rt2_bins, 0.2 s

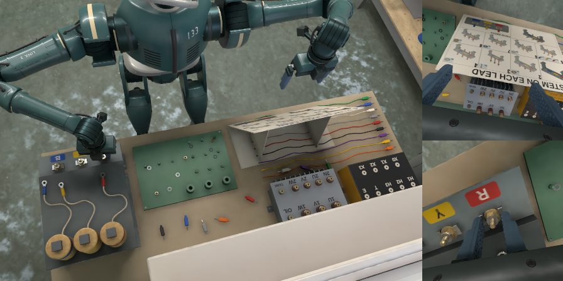R 334 -283 906, 0 0 -100, 17 99 0, 26. L 330 349 1182, 0 0 -100, 0 100 0, 110. Base. Camera 763 -141 1987, -35 20 -92, 25 96 11

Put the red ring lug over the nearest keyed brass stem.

0 128 128 135 128 128 128 194 128 128 128 128 128 128 0 128 128 128
